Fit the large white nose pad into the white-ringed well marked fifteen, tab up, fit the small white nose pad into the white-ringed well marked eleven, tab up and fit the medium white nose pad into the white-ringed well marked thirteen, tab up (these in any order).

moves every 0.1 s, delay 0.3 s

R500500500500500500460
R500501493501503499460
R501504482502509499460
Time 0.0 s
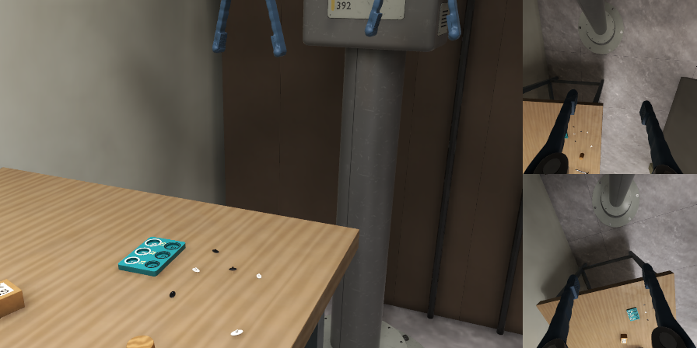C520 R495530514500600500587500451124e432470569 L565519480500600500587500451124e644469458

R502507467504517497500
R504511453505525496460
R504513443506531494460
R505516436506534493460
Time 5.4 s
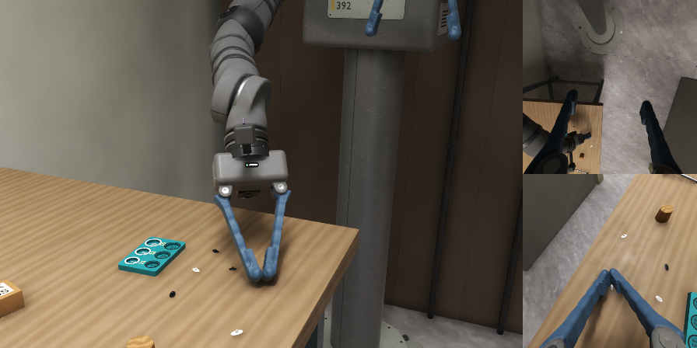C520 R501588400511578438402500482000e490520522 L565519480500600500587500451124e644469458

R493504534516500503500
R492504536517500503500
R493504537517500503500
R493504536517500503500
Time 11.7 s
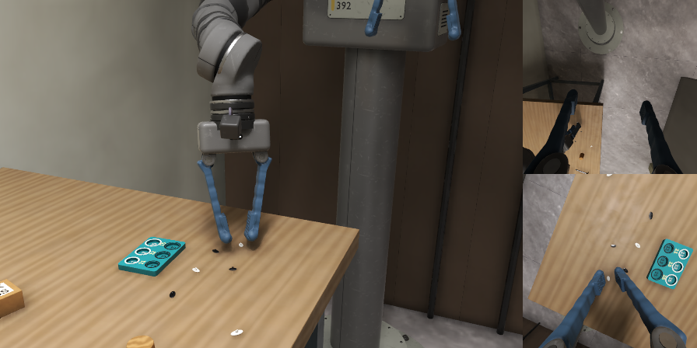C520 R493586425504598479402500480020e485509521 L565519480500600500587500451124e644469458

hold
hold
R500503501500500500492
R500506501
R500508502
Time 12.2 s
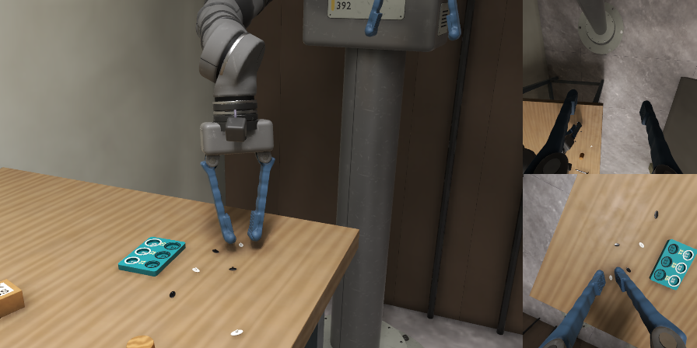C520 R494586425504598481402500479020e486509520 L565519480500600500587500451124e644469458

R500508501
R500507500
R500507500
hold
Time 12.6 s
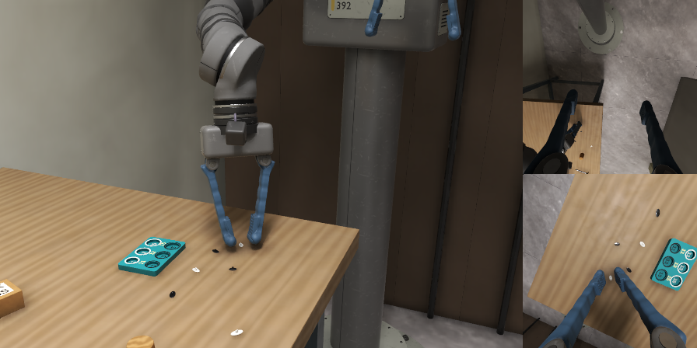C520 R494588426504598481402500479012e486510520 L565519480500600500587500451124e644469458

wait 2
R501505500
R501506500500500500494
R501505500500500500494
R501505500500500500494
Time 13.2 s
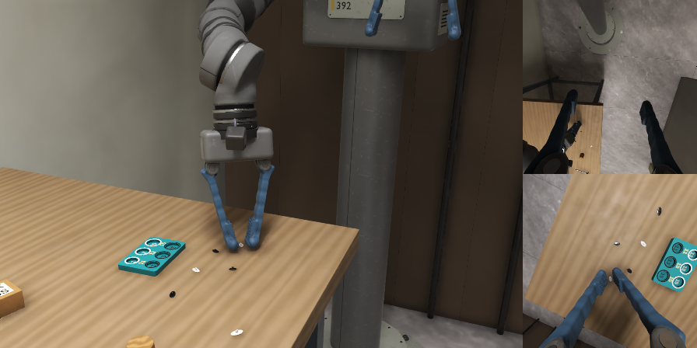C520 R494589426504598481402500479012e487510520 L565519480500600500587500451124e644469458

hold
R501504500500500500495
R501503500
R500502500
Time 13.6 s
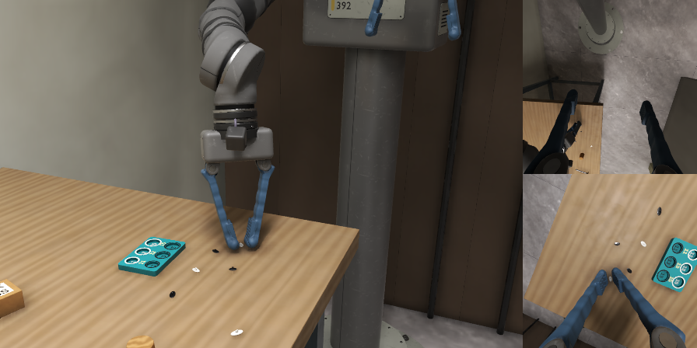C520 R494589426504598481402500479003e487510520 L565519480500600500587500451124e644469458

hold
hold
R500501500
R500500500
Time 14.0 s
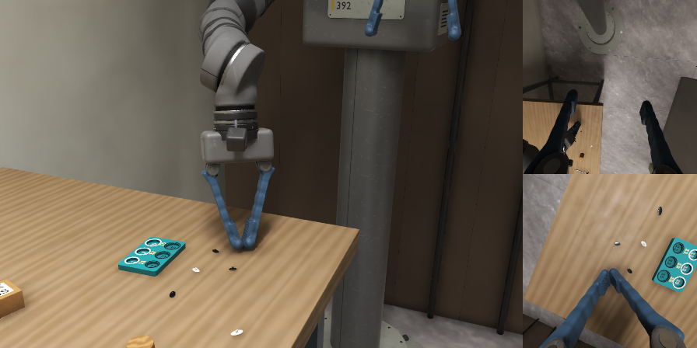C520 R494590426504598481402500479000e487510520 L565519480500600500587500451124e644469458

R500498500
R499496500
R497493497498503499500
R492490494495506499500
R482490487492508499500
R471490481490510499500
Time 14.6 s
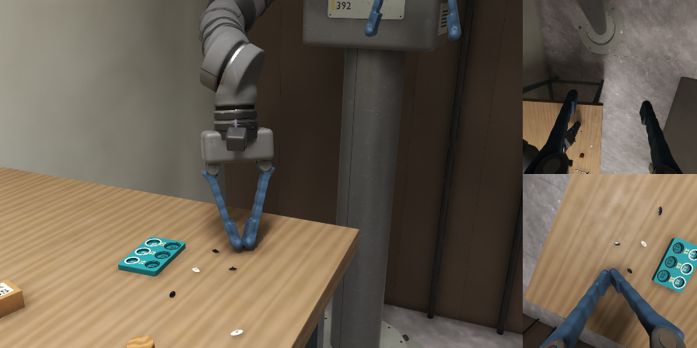C520 R494589425504598481402500479000e486510520 L565519480500600500587500451124e644469458

R460493475487510498500
R450495472485511498500
R444497473483511499500
R442499476482511500500
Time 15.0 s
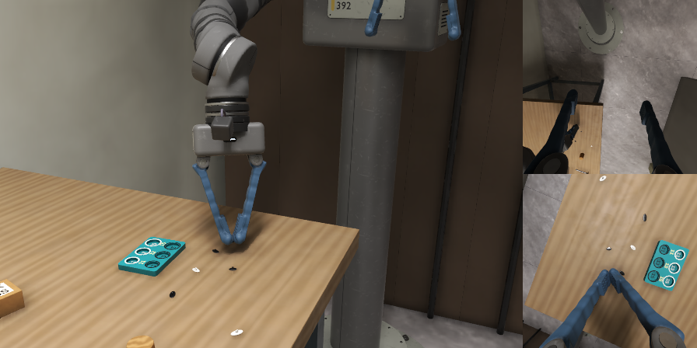C520 R488586421503596472401500487000e482510522 L565519480500600500587500451124e644469458

R444500482483511500500
R448500488486511501500
R459500493490511501500
R470500497494511501500
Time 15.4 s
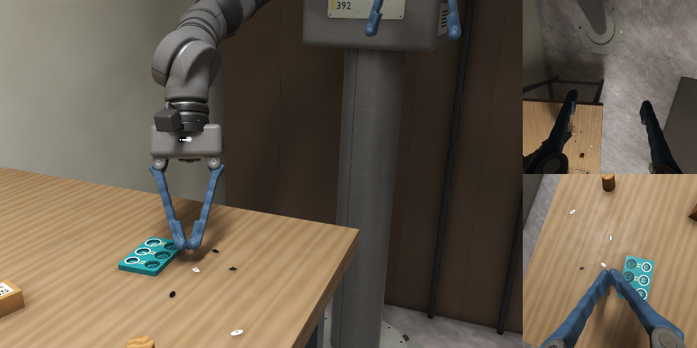C520 R471585413500590456400500499000e478512524 L565519480500600500587500451124e644469458

R480500499497509500500
R488501500499507500500
hold
R498500500
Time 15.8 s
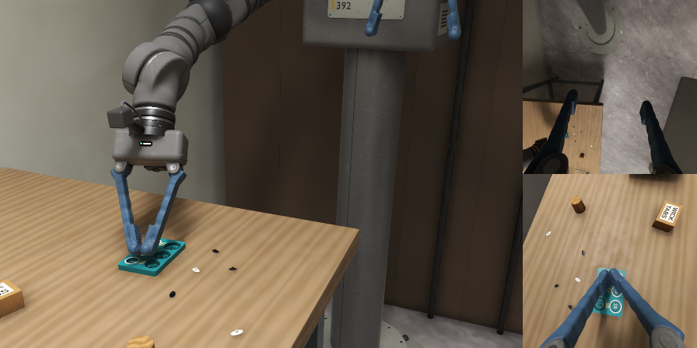C520 R458585411494585447401500511000e474514527 L565519480500600500587500451124e644469458

hold
hold
hold
R500502500
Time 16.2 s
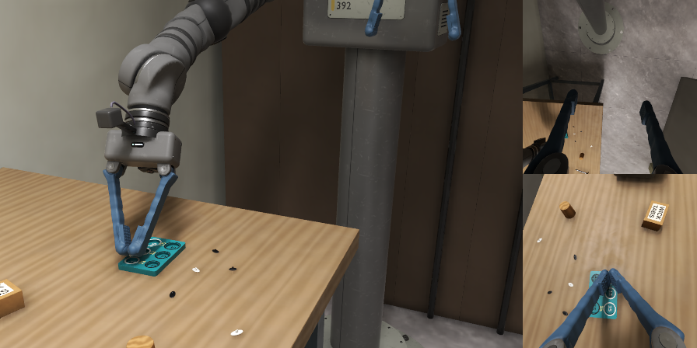C520 R456585411492584447401500516000e474514527 L565519480500600500587500451124e644469458

R500503500
R500504500
R500503500500500500510
hold
hold
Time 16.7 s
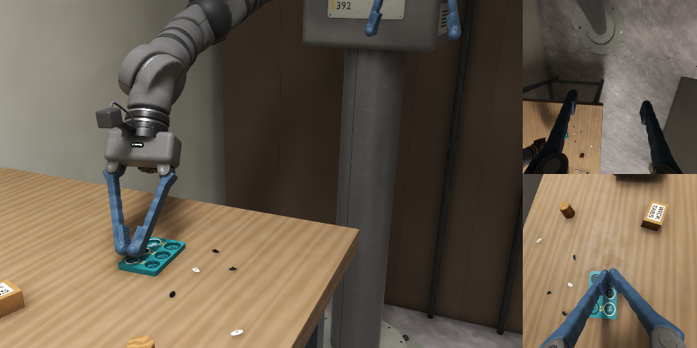C520 R456586411492585447401500516000e475514526 L565519480500600500587500451124e644469458

hold
R500500501500500500505
R500500501500500500493
R500501501500500500492
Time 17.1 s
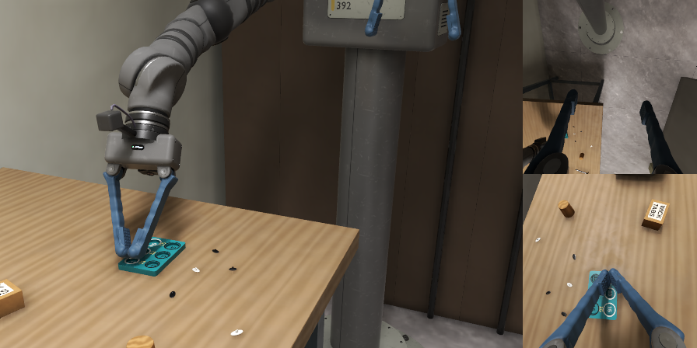C520 R456586411492584447401500516004e475514526 L565519480500600500587500451124e644469458

R500501500
hold
hold
hold
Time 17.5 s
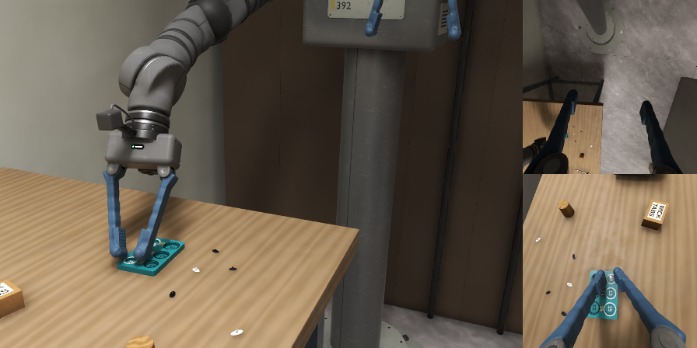C520 R456586412492585447401500516004e475514527 L565519480500600500587500451124e644469458

R503497498498497500500
R508494497496493501495
R519491493495490501500
R531492490494488501500
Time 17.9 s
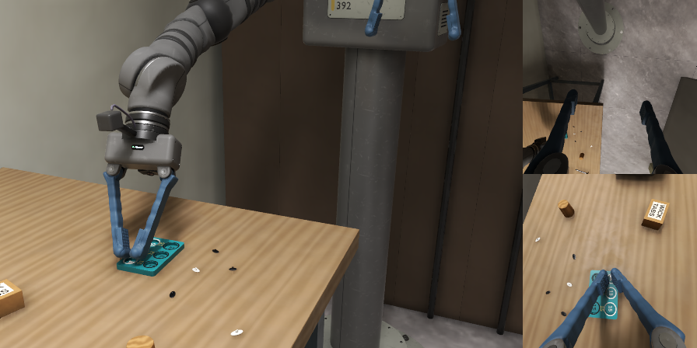C520 R456586411492584447401500515006e475514527 L565519480500600500587500451124e644469458

R543495485494487500500
R550499483494486500500
R548503484495489499500
R541507486496492500500
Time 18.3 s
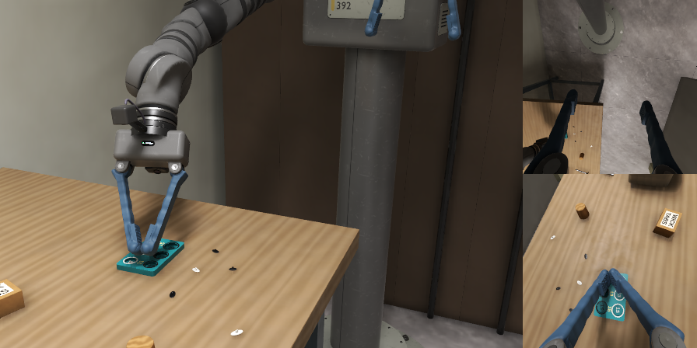C520 R464584409498581441400499503000e472516529 L565519480500600500587500451124e644469458

R528510491497495500500
R517511495
R508510497
R503508500
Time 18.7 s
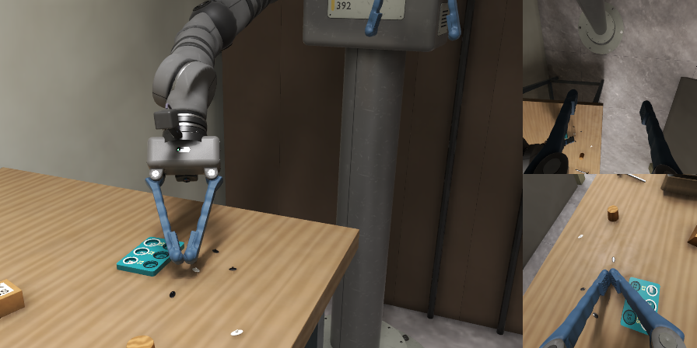C520 R477585404504578438400500493000e478518526 L565519480500600500587500451124e644469458

R501505503502500500500
R500503509503500500500
R498502516506500500500
R498502523508500500500e480503511
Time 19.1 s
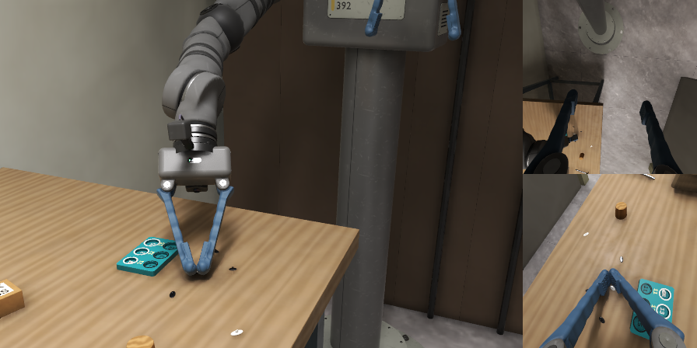C520 R480588403505578437400500492000e481519526 L565519480500600500587500451124e644469458

R497502529510500500500
R498502532511500501500
R497503536512500501500
R497503536513500501500
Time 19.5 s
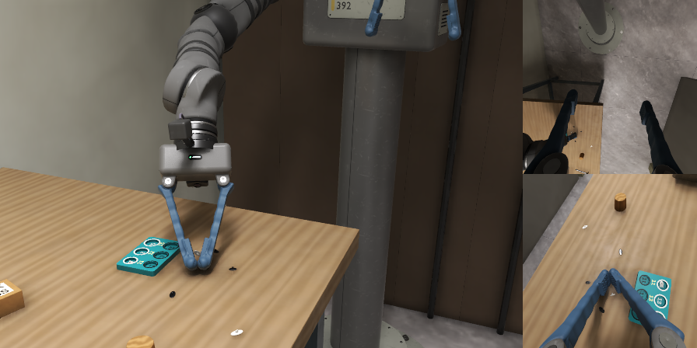C520 R479588409505582443400500492000e475519528 L565519480500600500587500451124e644469458

R497503537513500501500
R497503537514500501500
R497503538514500501500
R497503537514500501500
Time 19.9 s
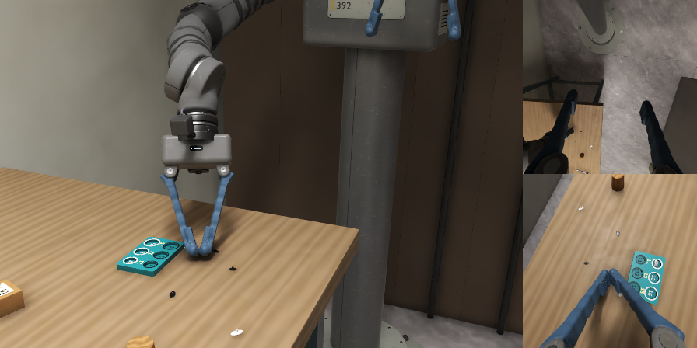C520 R479589420504588453400500492000e468518533 L565519480500600500587500451124e644469458

R497503535513500501500
R497503532512500501500
R498502526510499500500
R499502521508499500500
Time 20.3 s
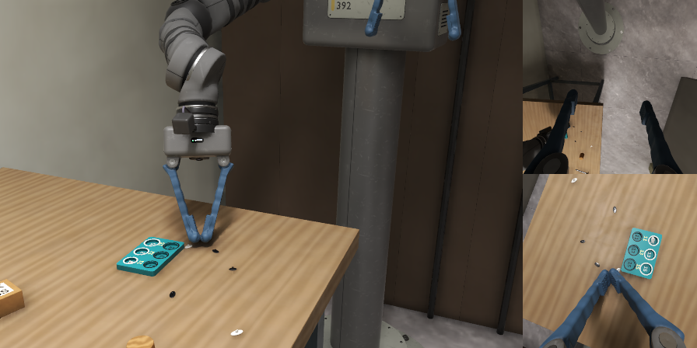C520 R478589431502594466400499492000e463515535 L565519480500600500587500451124e644469458

R499500512507500500500
R499497507506500500520
R499493505506500500500
R499489506505500500500
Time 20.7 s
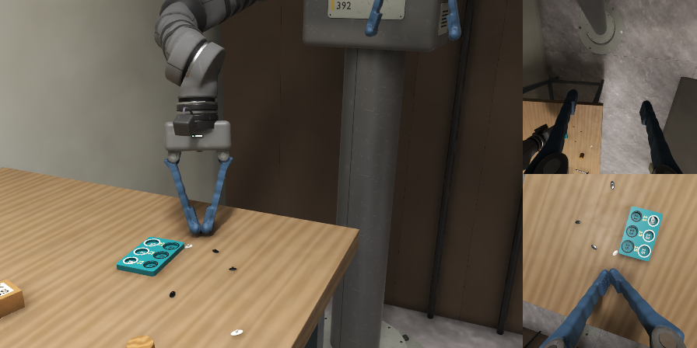C520 R477589438502597476400500492000e461513535 L565519480500600500587500451124e644469458

R499490506
R499494505503500501500
R499498504
hold
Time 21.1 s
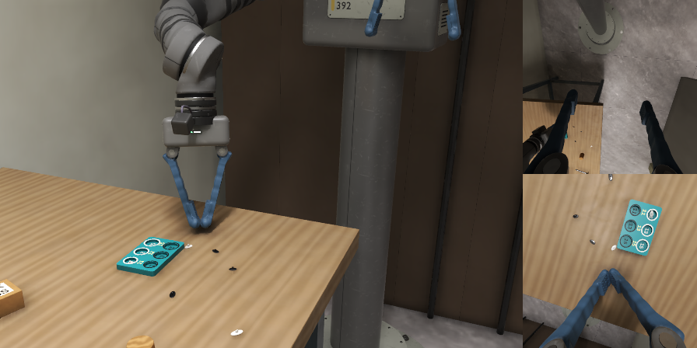C520 R477587440502598481400500492013e461511534 L565519480500600500587500451124e644469458

R500500501
hold
hold
R496498494497505500480
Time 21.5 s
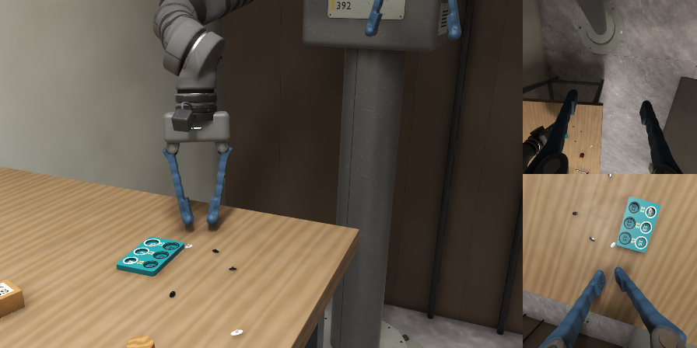C520 R477587441501599483400500492020e461510534 L565519480500600500587500451124e644469458

R492495487493509499500
R487494478490514500500
R483494471489517500500
R479495466488518501500
R477496463487519501500
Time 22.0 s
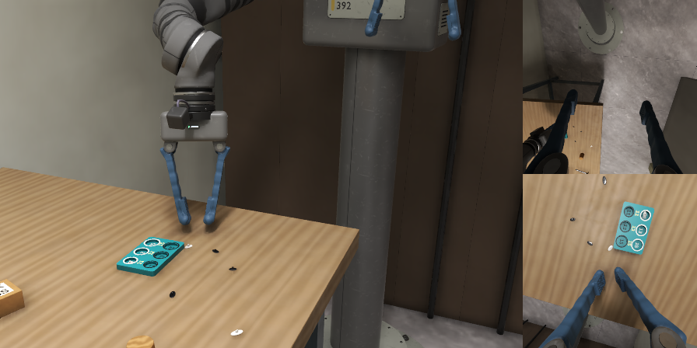C520 R475585438500597478400500500019e461510534 L565519480500600500587500451124e644469458

R476498462487519502500
R476499462487518503500
R479501465490515503500
R482502471492511503500
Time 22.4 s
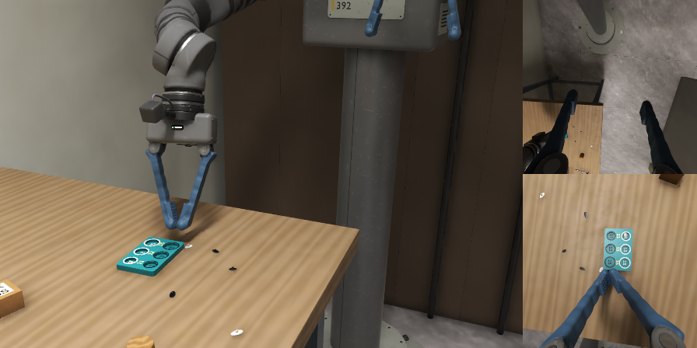C520 R468584427493594466402500520000e465512532 L565519480500600500587500451124e644469458

R487504479495507502500
R492505487
R496507493
R498507497
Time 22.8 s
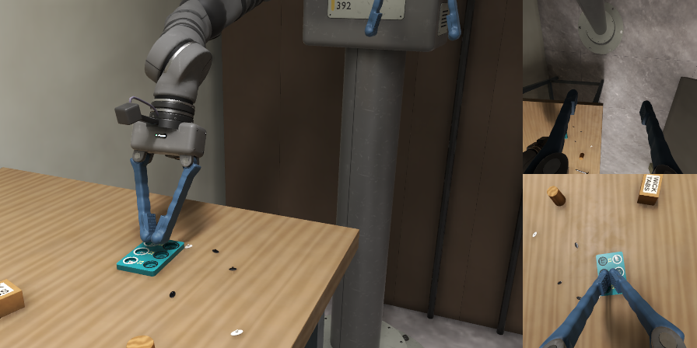C520 R462585417486590459406501533000e474512526 L565519480500600500587500451124e644469458

R499506499
R498504501
R497502503
R494502507
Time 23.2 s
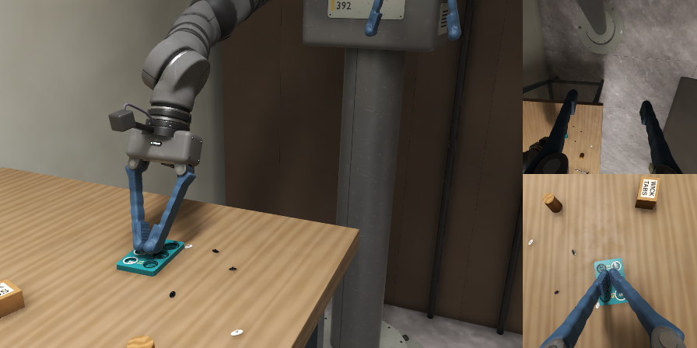C520 R461587416485590458406500535000e478512525 L565519480500600500587500451124e644469458

R490502512
R488502516
R488502516
R490502514
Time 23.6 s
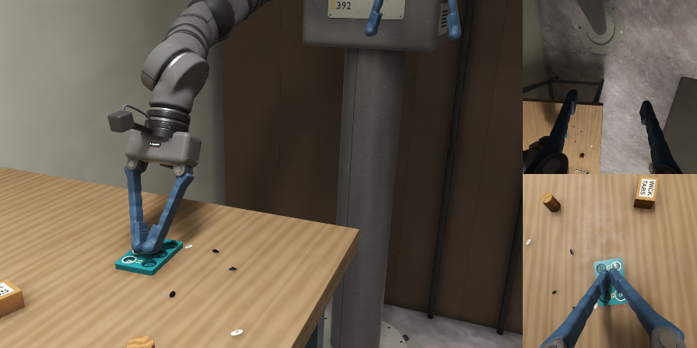C520 R459587417485589458406500535000e474513527 L565519480500600500587500451124e644469458

R493501509
R496499506
R498496503
R499493501
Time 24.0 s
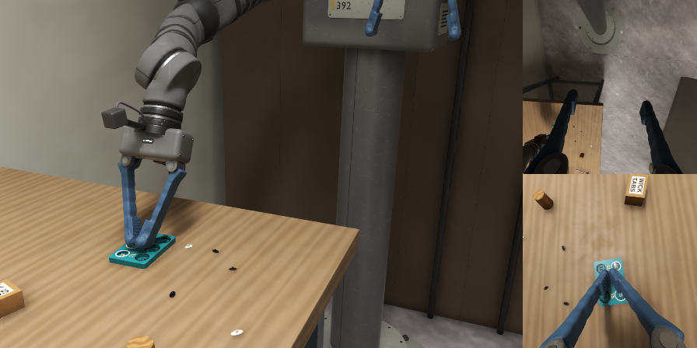C520 R456587422485589458406500535000e467514531 L565519480500600500587500451124e644469458

R499492500
hold
hold
hold
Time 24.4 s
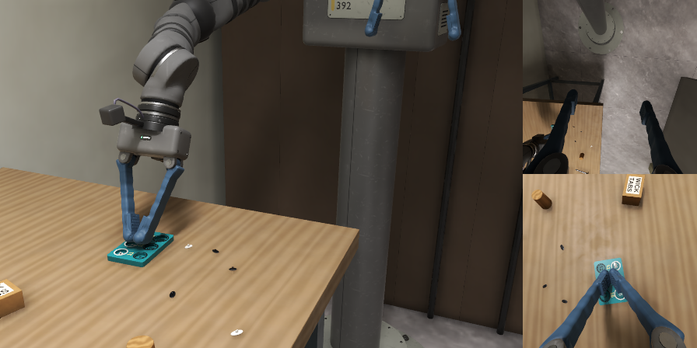C520 R456585422485590458406500535000e466513532 L565519480500600500587500451124e644469458

hold
R506500500500507500500
R512500500501513500500
R522501500502520499500
R527501500502523499500e524490482
